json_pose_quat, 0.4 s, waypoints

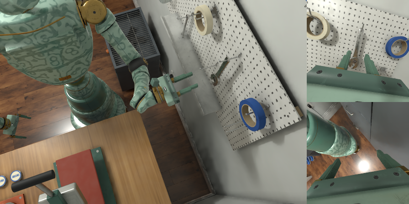R 193 -375 770, 11 46 -88, 89 -45 -12, 110. L 466 509 1390, -2 98 17, 100 1 1, 41. Camera 779 243 2252, -31 11 -95, 33 94 0
{"right": {"position": [0.193, -0.375, 0.770], "rotation": [0.172, -0.834, -0.496, -0.169], "gripper": 0.110}, "left": {"position": [0.466, 0.509, 1.390], "rotation": [0.544, -0.449, -0.459, -0.539], "gripper": 0.041}}

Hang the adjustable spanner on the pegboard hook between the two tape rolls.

{"done": true}
